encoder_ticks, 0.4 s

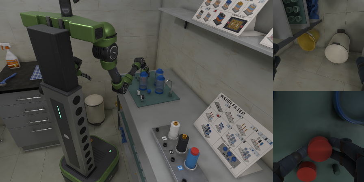R joints -1 18 94 -18 -76 -154, 629 -240 34, 0 0 -100, -90 44 0, 30, tips 0 -23 144, 12 25 147, -12 23 146. L joints 6 -32 144 -23 -109 -64, 301 256 36, 40 -17 -90, -51 78 -37, 126, tips 0 75 145, 12 -74 147, -12 -74 147. Torso joints 628. Base. Camera -690 -847 883, 74 38 -56, 48 -87 4
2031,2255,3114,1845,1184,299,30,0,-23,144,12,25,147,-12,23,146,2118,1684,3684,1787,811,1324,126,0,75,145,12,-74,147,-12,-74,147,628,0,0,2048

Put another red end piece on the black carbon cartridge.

2041,2320,3237,1846,1004,248,15,0,-9,140,12,10,143,-12,11,142,2118,1684,3684,1787,811,1324,126,0,75,145,12,-74,147,-12,-74,147,628,0,0,2048
